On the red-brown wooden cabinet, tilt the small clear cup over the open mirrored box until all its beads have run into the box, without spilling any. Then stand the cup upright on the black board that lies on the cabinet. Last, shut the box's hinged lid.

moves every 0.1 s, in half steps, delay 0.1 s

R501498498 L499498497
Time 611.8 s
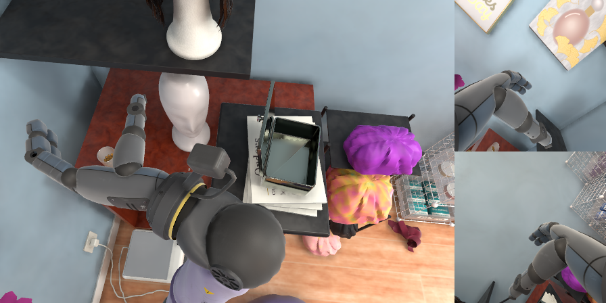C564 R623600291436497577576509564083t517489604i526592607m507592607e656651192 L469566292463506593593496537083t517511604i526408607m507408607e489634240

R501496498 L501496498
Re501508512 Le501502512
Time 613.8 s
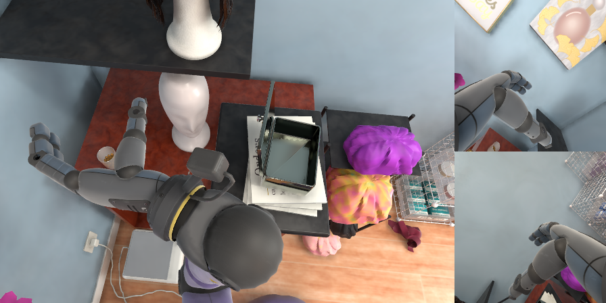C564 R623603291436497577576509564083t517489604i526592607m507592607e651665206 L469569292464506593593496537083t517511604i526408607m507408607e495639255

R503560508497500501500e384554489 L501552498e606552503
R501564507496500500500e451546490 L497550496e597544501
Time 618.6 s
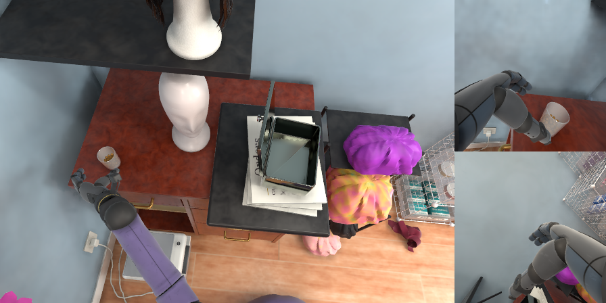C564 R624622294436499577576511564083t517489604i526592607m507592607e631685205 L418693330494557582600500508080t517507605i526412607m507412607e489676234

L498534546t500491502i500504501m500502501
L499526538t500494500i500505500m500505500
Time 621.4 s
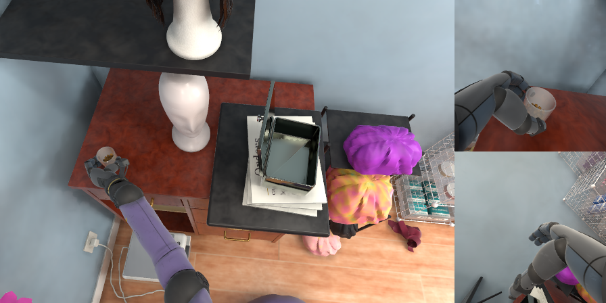C564 R624622294436499577576511564083t517489604i526592607m507592607e631685205 L418703343494557582600500508045t517493606i526432606m507432606e486664249

L502480496t501485499i500511498m500506499
L503468495m500506499
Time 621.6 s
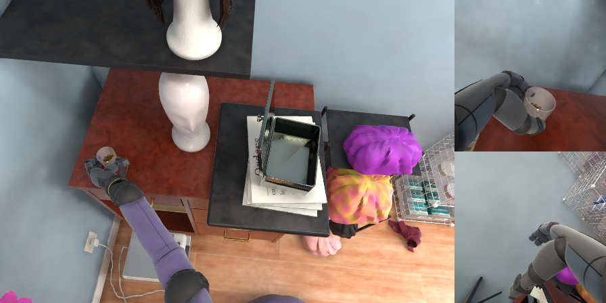C564 R624622294436499577576511564083t517489604i526592607m507592607e631685205 L418703343494557582600500508044t516492606i526433606m507433606e486664249

L503458490t503485499
L505452482e504518479
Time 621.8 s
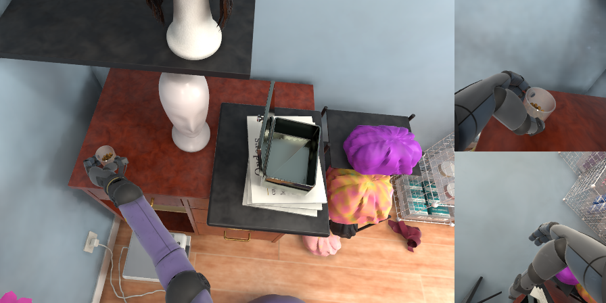C564 R624622294436499577576511564083t517489604i526592607m507592607e631685205 L418700343494557582600500508043t515492606i526433606m507433606e487665248

L507444470e506526471
L510440460
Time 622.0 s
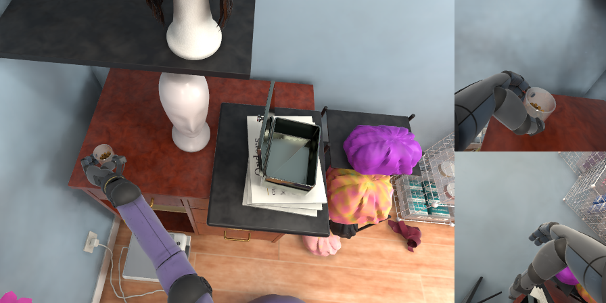C564 R624622294436499577576511564083t517489604i526592607m507592607e631685205 L418696342493557582600500508043t515492606i526433606m507433606e487667246

L512438455
L511440456
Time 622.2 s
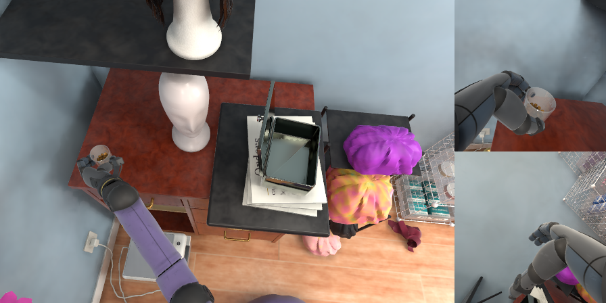C564 R624622294436499577576511564083t517489604i526592607m507592607e631685205 L419689337493557582600500508043t515492606i526433606m507433606e489670242

L508462472
hold
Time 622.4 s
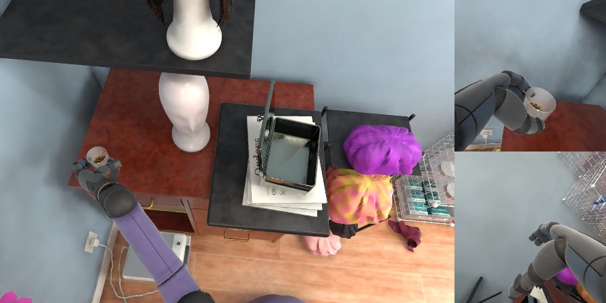C564 R624622294436499577576511564083t517489604i526592607m507592607e631685205 L420683332493557582600500508043t515492606i526433606m507433606e490673239

L501496498
hold
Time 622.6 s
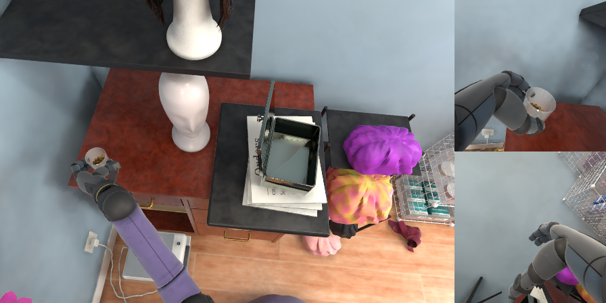C564 R624622294436499577576511564083t517489604i526592607m507592607e631685205 L420681331493557582600500508043t515492606i526433606m507433606e490673238

hold
Lt504485499
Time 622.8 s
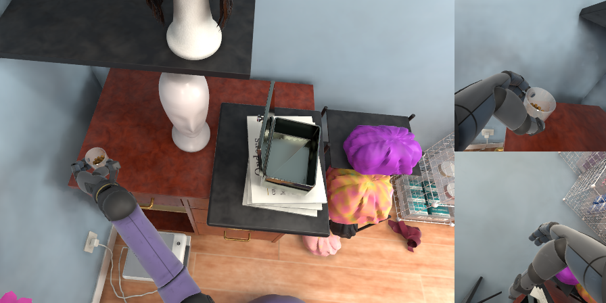C564 R624622294436499577576511564083t517489604i526592607m507592607e631685205 L420681331493557582600500508043t515492606i526433606m507433606e490673238

hold
L519494494500502500500
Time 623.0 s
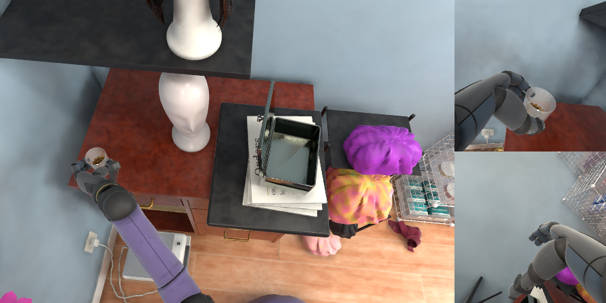C564 R624622294436499577576511564083t517489604i526592607m507592607e631685205 L420681331493557582600500508043t516492606i526433606m507433606e490673238

L548492489499504502500e516518477
L576490483497504501500e513528457
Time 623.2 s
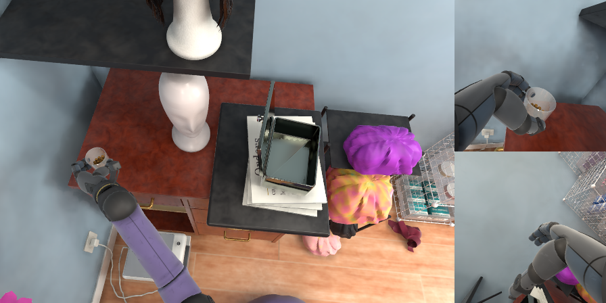C564 R624622294436499577576511564083t517489604i526592607m507592607e631685205 L420681331493557582600500508043t516492606i526433606m507433606e491674238

L592488480497504501500e505530446
L600486477497506501500e497526444
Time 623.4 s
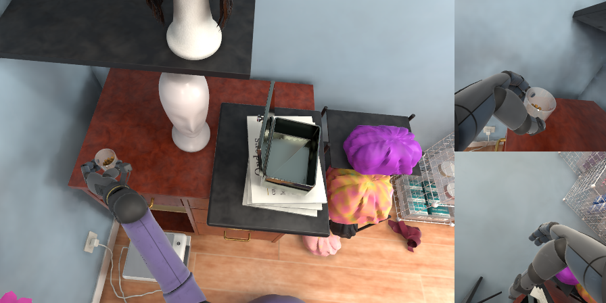C564 R624622294436499577576511564083t517489604i526592607m507592607e631685205 L429681329495558581600500506043t516492606i526433606m507433606e493677233

L601488476497506501500e490520445
L601490476500506500500e495514453
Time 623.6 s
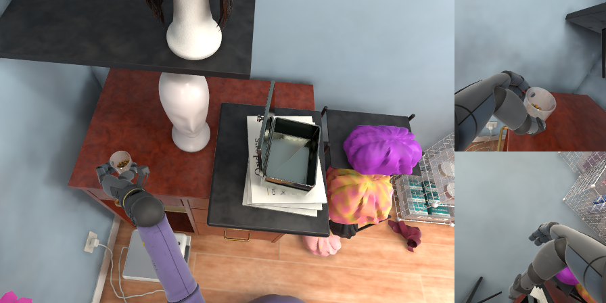C564 R624622294436499577576511564083t517489604i526592607m507592607e631685205 L440679327496559581600501504043t516492606i526433606m507433606e493680227

L599490475500506500500e500512462
L600490473499506502500e497510467
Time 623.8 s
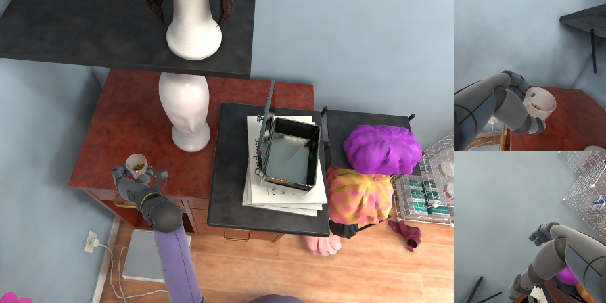C564 R624622294436499577576511564083t517489604i526592607m507592607e631685205 L451679324497559581600501503043t516492606i526433606m507433606e492682221

L598490472499506502500e504508471
L598490472500506500500e506506476
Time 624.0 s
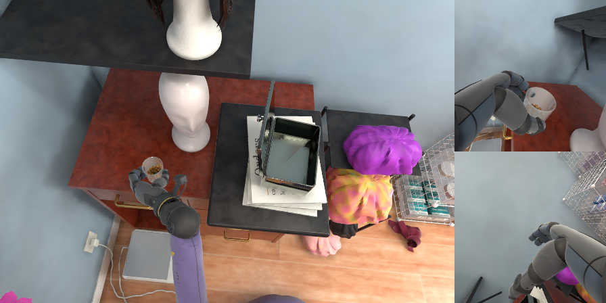C564 R624622294436499577576511564083t517489604i526592607m507592607e631685205 L462678321499559580600502501043t516492606i526433606m507433606e492683217

L599490470500506500500e508506480
L595490468502506501500e507506483
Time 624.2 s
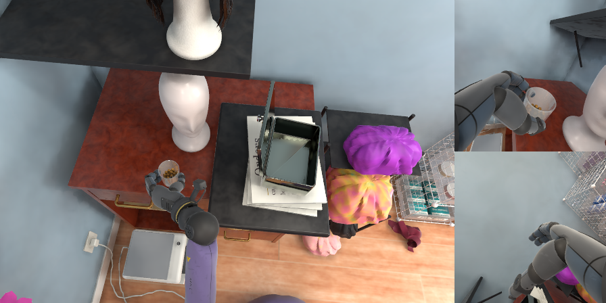C564 R624622294436499577576511564083t517489604i526592607m507592607e631685205 L473677318500559581600502499043t516492606i526433606m507433606e493684214

L596490467502506501500e507504486
L596490467502506501500e504502493
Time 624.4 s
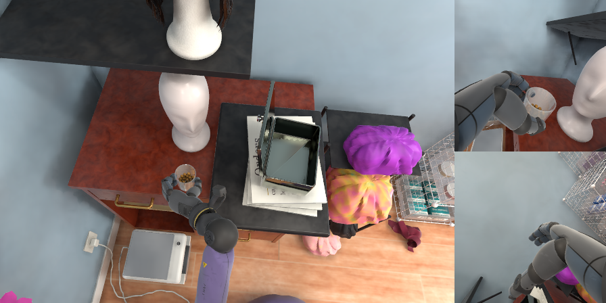C564 R624622294436499577576511564083t517489604i526592607m507592607e631685205 L483676315502559581600502497043t516492606i526433606m507433606e494685211

L594488466502508501500e506502497
L593488465499508502500e507500504
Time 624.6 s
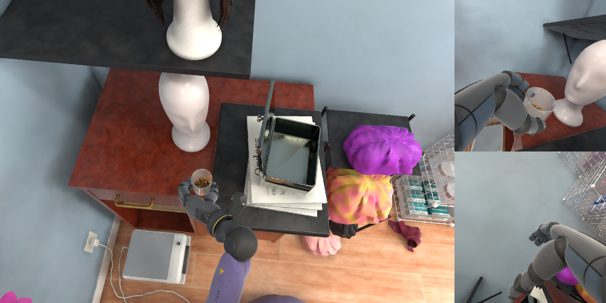C564 R624622294436499577576511564083t517489604i526592607m507592607e631685205 L494675312503558581600503495043t516492606i526433606m507433606e494685210

L594486463499508502500e512500508
L594480466501510503500e520502510
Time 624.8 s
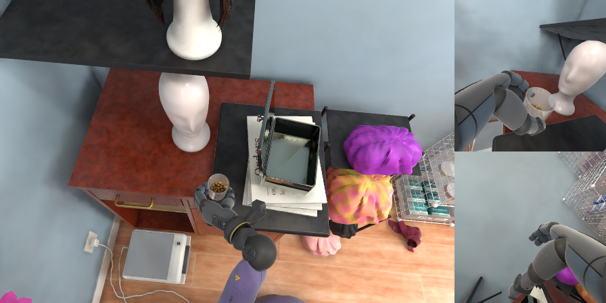C564 R624622294436499577576511564083t517489604i526592607m507592607e631685205 L504674308505559581600503492043t516492606i526433606m507433606e495685210

L594478467500512504500e518500523
L593474476498514508500e525496533
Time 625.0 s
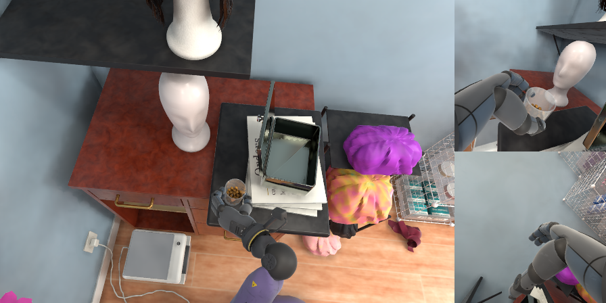C564 R624622294436499577576511564083t517489604i526592607m507592607e631685205 L515672304507558581599504488043t516492606i526433606m507433606e497685211

L592468487494516512500e542496540
L585466501491516518500
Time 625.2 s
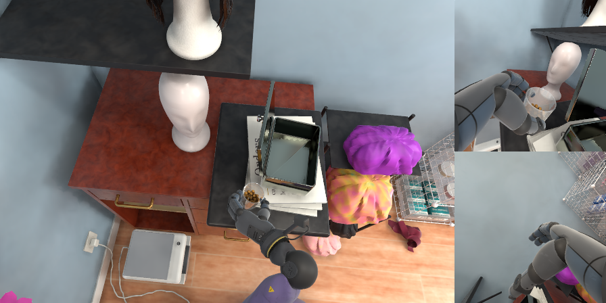C564 R624622294436499577576511564083t517489604i526592607m507592607e631685205 L522670301509559580599506485043t516492606i526433606m507433606e500685214

L573470515489514526500e559490547
L555478524487510529500
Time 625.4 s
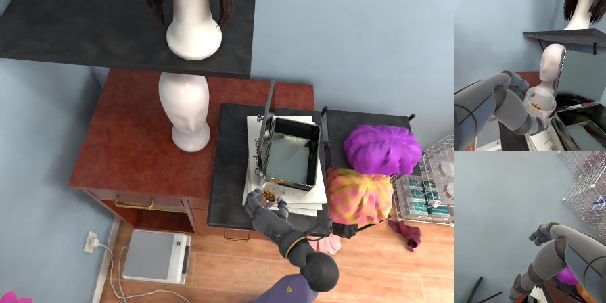C564 R624622294436499577576511564083t517489604i526592607m507592607e631685205 L535666301510562578596513477043t516492606i526433606m507433606e506684219

L540484527488508528500
R499496497 L523488521492506520500
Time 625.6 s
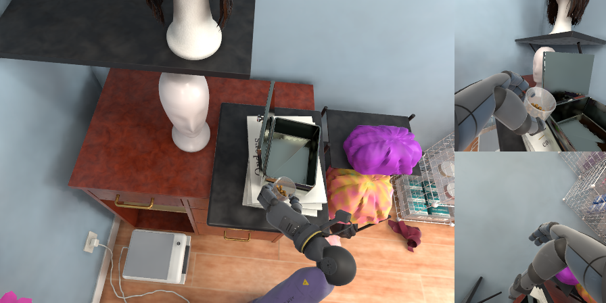C564 R624622294436499577576511564083t517489604i526592607m507592607e631685205 L541664304506567574593523472043t517492606i526433606m507433606e511683224

hold
hold
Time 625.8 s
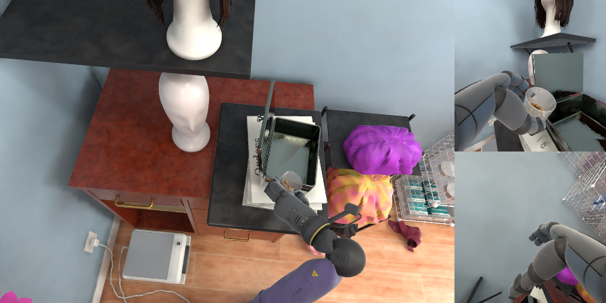C564 R624622294436499577576511564083t517489604i526592607m507592607e631685206 L544663307501570572590530469043t517492606i526433606m507433606e514681228

L499498497500500500500
hold
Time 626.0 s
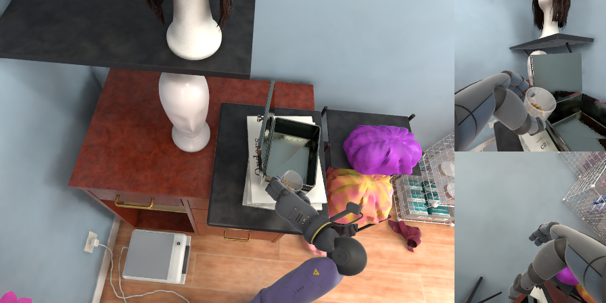C564 R624622294436499577576511564083t517489604i526592607m507592607e631685206 L544662307501570571590530469044t517492606i526433606m507433606e514681228

hold
hold
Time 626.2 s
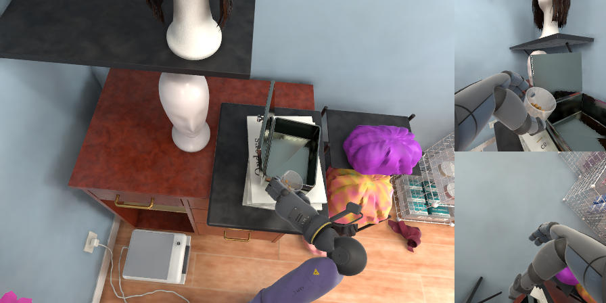C564 R624622294436499577576511564083t517489604i526592607m507592607e631685206 L544663307501570571590530469044t517492606i526433606m507433606e514681229

hold
L498498499
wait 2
L499498497
